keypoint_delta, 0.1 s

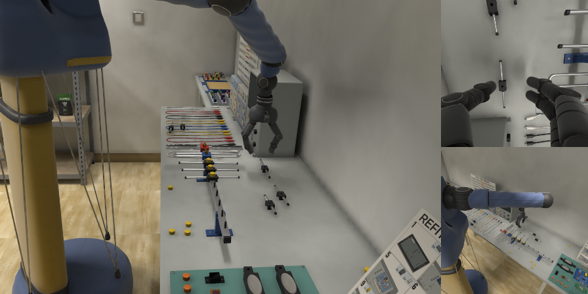R 184 560 1439, -1 100 -1, -100 -1 -1, 59, tips 0 -48 177, 15 33 178, -15 34 178. Base. Camera 676, 2 37 93, 100 -6 0

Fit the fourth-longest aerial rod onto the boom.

R526525529484499504518501496t500512500i500495500m500494500
